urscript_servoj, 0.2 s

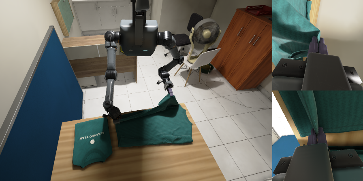R joints 49 -3 2 36 -43 -98 -58, 610 -181 814, -20 -4 -98, 96 20 -20, 7. L joints -21 37 -32 134 55 -31 96, 434 289 963, 95 19 -26, 25 5 97, 7. Torso joints 434. Base. Camera 1166 -19 1838, -67 0 -75, -1 100 1
servoj([0.8551, -0.0464, 0.0367, 0.6214, -0.7419, -1.7164, -1.0103]) # right
rq_move(237) # right
servoj([-0.3749, 0.6536, -0.5652, 2.3337, 0.9677, -0.5389, 1.6793]) # left
rq_move(237) # left
set_torso([0.434])
set_base([0.000, 0.000, 0.0000])

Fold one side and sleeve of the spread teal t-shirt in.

rq_move(244) # right
servoj([-0.2901, 0.6599, -0.5125, 2.3382, 0.8833, -0.8063, 1.7166]) # left
rq_move(244) # left
